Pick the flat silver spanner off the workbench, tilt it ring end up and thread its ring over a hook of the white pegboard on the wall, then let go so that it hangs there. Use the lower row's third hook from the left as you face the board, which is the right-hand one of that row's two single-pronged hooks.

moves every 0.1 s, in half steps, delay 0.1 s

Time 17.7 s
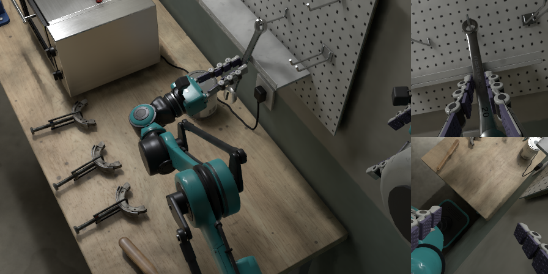C553 R582708400462590521548500588116e618664281 L519739484585478549550500413020e501701371

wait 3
L502498499500500500540
L502498499500500500540
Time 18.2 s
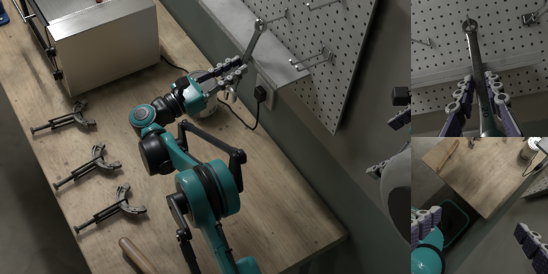C553 R582708400462590521548500588116e618664281 L519739484585478549550500413020e501701372

L501498497500500500540
L501496497500500500532
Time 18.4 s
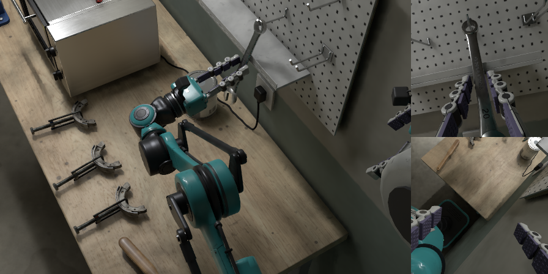C553 R582708400462590521548500588116e618664281 L519739484585478548550500413028e501701372

hold
hold
